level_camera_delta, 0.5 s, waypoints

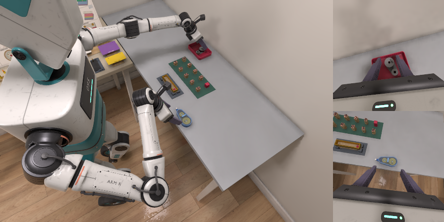R 33 750 445, 43 87 26, 52 -1 -85, 90. L 239 814 1010, 54 81 24, 40 0 -92, 54. Base. Camera 866, 0 85 53, 100 0 0

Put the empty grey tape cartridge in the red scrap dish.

R500500500500501501500 L444452476500500500536 B500500500
